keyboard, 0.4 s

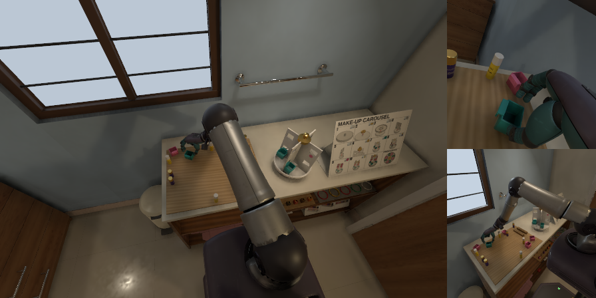R -185 795 602, -28 96 -9, -92 -24 32, 46, tips 15 18 124, 23 79 125, 7 79 125, -10 41 65, -22 39 59. Base. Head -11 52. Camera 852, 0 79 61, 100 0 0

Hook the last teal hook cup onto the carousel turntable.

> a1 f10 x18 thumb 0 1 0 index 0 -5 0 middle -1 -4 0
